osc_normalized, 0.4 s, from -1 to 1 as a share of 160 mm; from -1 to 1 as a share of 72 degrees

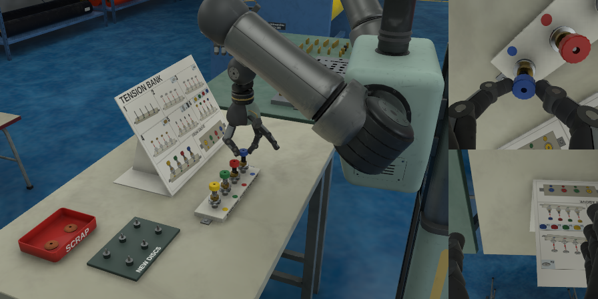R 528 -400 304, 0 0 -100, 0 100 0, 126, tips 0 -75 145, 23 74 147, 0 74 147, -23 74 147. L 403 -113 88, -2 -2 -100, 80 60 -3, 21, tips 0 21 145, 23 -90 139, 0 -18 147, -23 -94 136. Base. Camera 89 1028 701, 27 -84 -46, -95 -30 -1

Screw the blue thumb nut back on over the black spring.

[0.000, 0.000, 0.000, 0.000, 0.000, 0.000, -1.00, 0.000, 0.000, 0.000, 0.000, 0.000, 0.000, 0.000, 0.000, 0.000, 0.000, 0.000, 0.000, 0.005, -0.003, -0.008, 0.004, 0.002, -0.719, 0.91, 0.000, 0.000, 0.000, 0.000, -0.008, -0.004, 0.000, 0.000, 0.000, 0.000, 0.000, 0.000, 0.000, 0.000, 0.000]
